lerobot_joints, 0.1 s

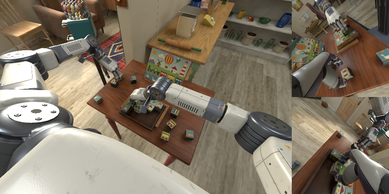R joints 67 -6 -93 82 69 -50 -2, 383 254 71, 0 0 -100, -2 100 0, 33, tips 15 23 124, 24 71 126, 6 72 125, -10 43 56, -22 42 51. L joints 51 72 -65 64 122 -79 -101, 471 507 73, 0 0 -100, -13 99 0, 48, tips 15 -15 125, 24 -78 126, 7 -78 125, -9 -40 66, -22 -39 59. Torso joints 687. Camera 112 39 629, 50 31 -81, 53 -85 0
{"right_j1.pos": 67.1, "right_j2.pos": -6.2, "right_j3.pos": -93.3, "right_j4.pos": 81.9, "right_j5.pos": 68.7, "right_j6.pos": -49.5, "right_j7.pos": -1.9, "right_grip.pos": 35, "right_thumb_x.pos": 14.7, "right_thumb_y.pos": 23.1, "right_thumb_z.pos": 123.9, "right_index_x.pos": 23.6, "right_index_y.pos": 71.2, "right_index_z.pos": 125.6, "right_middle_x.pos": 5.8, "right_middle_y.pos": 71.5, "right_middle_z.pos": 124.8, "right_ring_x.pos": -10.0, "right_ring_y.pos": 43.0, "right_ring_z.pos": 55.8, "right_little_x.pos": -21.7, "right_little_y.pos": 41.5, "right_little_z.pos": 50.6, "left_j1.pos": 51.2, "left_j2.pos": 71.6, "left_j3.pos": -64.7, "left_j4.pos": 64.1, "left_j5.pos": 122.4, "left_j6.pos": -78.8, "left_j7.pos": -101.1, "left_grip.pos": 50, "left_thumb_x.pos": 14.7, "left_thumb_y.pos": -15.3, "left_thumb_z.pos": 124.7, "left_index_x.pos": 23.8, "left_index_y.pos": -77.5, "left_index_z.pos": 125.8, "left_middle_x.pos": 6.5, "left_middle_y.pos": -78.3, "left_middle_z.pos": 125.4, "left_ring_x.pos": -9.5, "left_ring_y.pos": -40.4, "left_ring_z.pos": 65.8, "left_little_x.pos": -21.7, "left_little_y.pos": -39.2, "left_little_z.pos": 59.2, "t1.pos": 687.0}

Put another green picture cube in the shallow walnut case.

{"right_j1.pos": 63.5, "right_j2.pos": -6.3, "right_j3.pos": -91.8, "right_j4.pos": 79.7, "right_j5.pos": 66.8, "right_j6.pos": -49.9, "right_j7.pos": -4.7, "right_grip.pos": 19, "right_thumb_x.pos": 15.8, "right_thumb_y.pos": 36.0, "right_thumb_z.pos": 120.7, "right_index_x.pos": 22.7, "right_index_y.pos": 63.2, "right_index_z.pos": 123.3, "right_middle_x.pos": 5.5, "right_middle_y.pos": 65.0, "right_middle_z.pos": 123.0, "right_ring_x.pos": -10.3, "right_ring_y.pos": 42.4, "right_ring_z.pos": 56.0, "right_little_x.pos": -21.1, "right_little_y.pos": 40.7, "right_little_z.pos": 51.1, "left_j1.pos": 51.3, "left_j2.pos": 71.7, "left_j3.pos": -64.7, "left_j4.pos": 64.2, "left_j5.pos": 122.4, "left_j6.pos": -78.9, "left_j7.pos": -101.0, "left_grip.pos": 50, "left_thumb_x.pos": 14.8, "left_thumb_y.pos": -15.6, "left_thumb_z.pos": 124.7, "left_index_x.pos": 23.8, "left_index_y.pos": -77.8, "left_index_z.pos": 125.8, "left_middle_x.pos": 6.5, "left_middle_y.pos": -77.7, "left_middle_z.pos": 125.4, "left_ring_x.pos": -9.5, "left_ring_y.pos": -40.6, "left_ring_z.pos": 65.4, "left_little_x.pos": -21.5, "left_little_y.pos": -39.6, "left_little_z.pos": 59.2, "t1.pos": 686.3}
